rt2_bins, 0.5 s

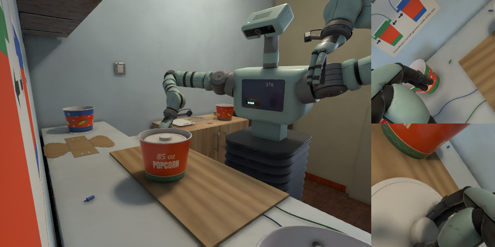R 412 -279 42, 0 0 -100, 98 20 0, 34, tips 12 16 104, 18 62 105, 4 63 105. L 351 255 320, 0 0 -100, -100 0 0, 81, tips 13 10 103, 18 -89 104, 3 -90 105. Camera 951 387 327, -69 -69 -23, -71 71 1

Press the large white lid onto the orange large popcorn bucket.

0 134 136 207 128 128 128 195 128 128 128 128 128 128 128 128 128 128 128 128 128 128 128 0 128 128 128 128 128 128 128 128 128
